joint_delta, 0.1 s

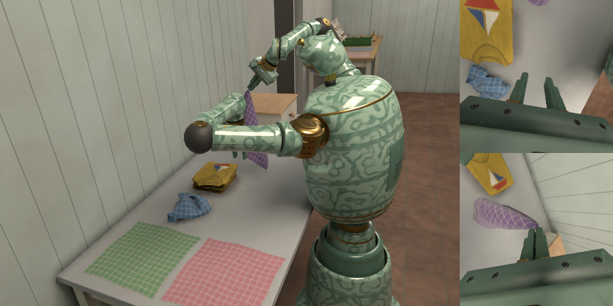R joints 155 20 -100 116 127 -98 35, 454 -40 1181, 67 -2 -74, 74 -2 67, 2. L joints 116 50 -95 130 133 -101 29, 392 166 972, 1 -8 -100, -99 -15 0, 31. Torso joints 249. Base. Camera -319 1124 1558, 56 -71 -43, -81 -58 -9

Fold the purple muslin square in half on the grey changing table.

R500500500500500500500502 B500500500
